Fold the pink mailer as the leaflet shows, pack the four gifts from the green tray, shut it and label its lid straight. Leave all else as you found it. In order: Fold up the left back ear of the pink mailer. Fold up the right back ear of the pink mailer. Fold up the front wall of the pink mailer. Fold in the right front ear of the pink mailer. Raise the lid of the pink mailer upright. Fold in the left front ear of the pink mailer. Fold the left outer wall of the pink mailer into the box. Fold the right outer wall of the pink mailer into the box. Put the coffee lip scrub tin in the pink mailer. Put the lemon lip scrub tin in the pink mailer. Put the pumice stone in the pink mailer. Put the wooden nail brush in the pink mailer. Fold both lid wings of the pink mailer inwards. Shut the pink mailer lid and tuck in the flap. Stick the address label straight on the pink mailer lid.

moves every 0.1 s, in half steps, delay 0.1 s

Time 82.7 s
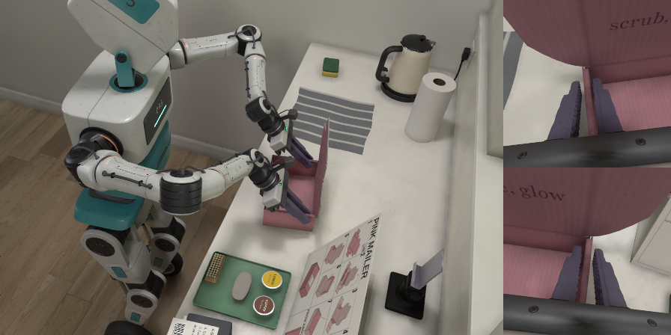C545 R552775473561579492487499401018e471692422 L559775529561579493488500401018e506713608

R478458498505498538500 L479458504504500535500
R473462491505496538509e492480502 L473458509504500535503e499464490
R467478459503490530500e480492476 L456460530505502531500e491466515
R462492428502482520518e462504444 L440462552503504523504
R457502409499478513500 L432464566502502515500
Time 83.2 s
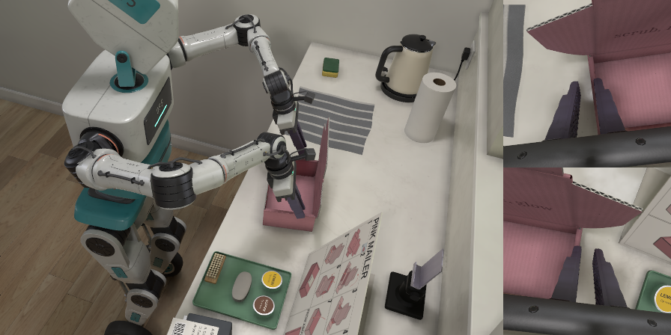C545 R545767464535593498495500400018e465689417 L549764535536593495486500401022e504704611

R459506402498478511527 L429468574502502513500
R461510399498478511500 L430472577503504511500
R461510399498476511509e441520443 L427474577504504509504
R458508400498476508500e441516450 L427472577504502509500
R460506401498478508509e444520457 L427470577503502511500
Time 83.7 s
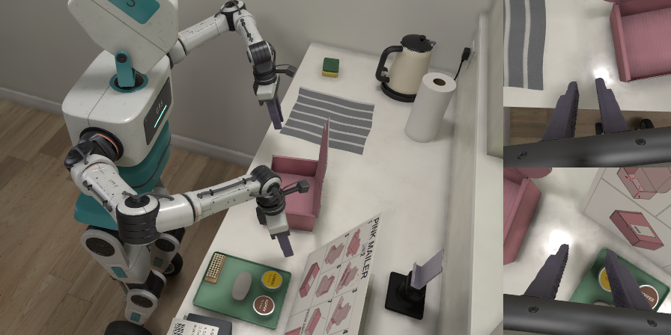C545 R534769437527596504517499401054e449694400 L530755556527596495483500401026e491703630

R460508401498478508500e449520464 L428470576503504511500
R461508399497478510509 L430472577503504511504
R461506399497478510500 L429472579503502511500
R463506407499478509500 L433472572503502511500
R477504442500486504500 L459484545
